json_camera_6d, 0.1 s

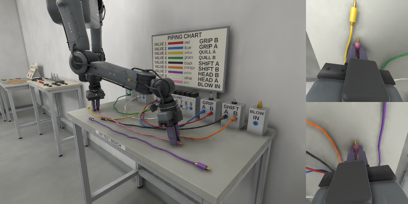R 85 148 700, 21 97 11, -62 22 -75, 13. L -358 41 1138, -10 89 45, 84 -16 52, 14. Base. Camera 344, -3 -96 -26
{"right": {"position": [0.085, 0.148, 0.700], "rotation": [0.756, -0.094, -0.648, -0.619, 0.221, -0.754], "gripper": 0.013}, "left": {"position": [-0.358, 0.041, 1.138], "rotation": [-0.531, -0.433, 0.728, 0.841, -0.165, 0.515], "gripper": 0.014}, "base": [0.000, 0.000, 0.000]}

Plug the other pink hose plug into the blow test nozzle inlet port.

{"right": {"position": [0.085, 0.142, 0.698], "rotation": [0.756, -0.094, -0.648, -0.619, 0.221, -0.754], "gripper": 0.000}, "left": {"position": [-0.358, 0.034, 1.135], "rotation": [-0.530, -0.421, 0.736, 0.841, -0.151, 0.519], "gripper": 0.000}, "base": [0.000, 0.000, 0.000]}
